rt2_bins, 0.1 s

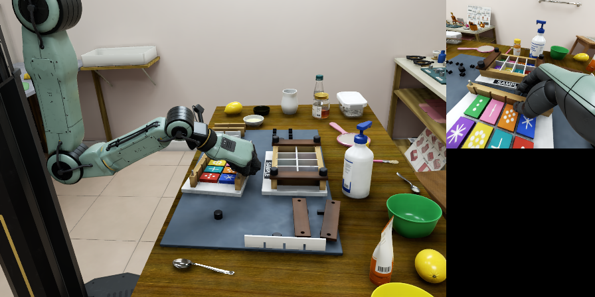R 511 -21 55, 23 44 -87, 89 -45 1, 12, tips 19 41 148, 31 71 150, 8 72 150, -14 51 67. Base. Camera 306 -961 577, 14 89 -43, 98 -19 -7

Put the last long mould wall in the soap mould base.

0 128 128 128 128 128 128 227 128 128 128 128 129 128 128 129 128 128 128 128 128 128 128
